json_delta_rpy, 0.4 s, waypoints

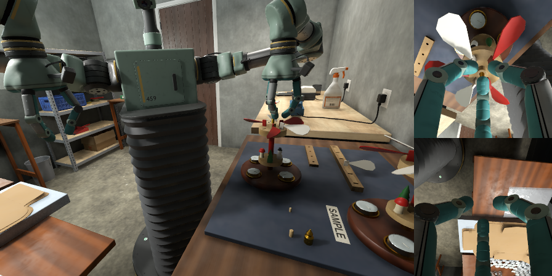R 351 -269 242, 0 0 -100, 41 -91 0, 31, tips 0 -23 146, 20 12 147, -20 12 146. L 414 276 225, 0 1 -100, 43 -90 -1, 16, tips 0 16 146, 14 -8 147, -14 -8 146. Base. Camera 832 -74 352, -89 29 -35, 33 94 -6

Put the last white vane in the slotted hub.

{"right": {"position": {"x": -0.4, "y": 1.1, "z": 0.4}, "grip": 0.21, "thumb": {"thumb_x": 0.0, "thumb_y": -0.1, "thumb_z": 0.0}, "index": {"index_x": -0.1, "index_y": -0.4, "index_z": -0.2}, "middle": {"middle_x": -0.1, "middle_y": 0.5, "middle_z": 0.4}}, "left": {"position": {"x": 21.1, "y": 85.2, "z": -13.0}, "rotation": {"roll": -0.2, "pitch": -0.5, "yaw": 42.8}, "index": {"index_x": 0.2, "index_y": -0.1, "index_z": -0.5}, "middle": {"middle_x": -0.1, "middle_y": -0.2, "middle_z": 0.0}}, "base": {"forward": 0.1, "left": -0.1, "turn_left": 0.0}}
